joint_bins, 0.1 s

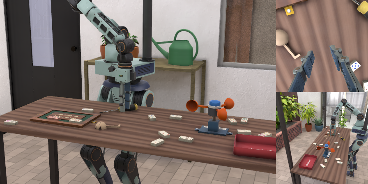R joints 1 55 60 113 -63 54 -12, 350 314 78, 1 -1 -100, -96 -27 0, 46. Torso joints 387. Base. Camera 1741 1423 590, -78 -58 -24, -60 80 0

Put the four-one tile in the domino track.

118 128 128 128 128 128 138 85 128 128 128 128
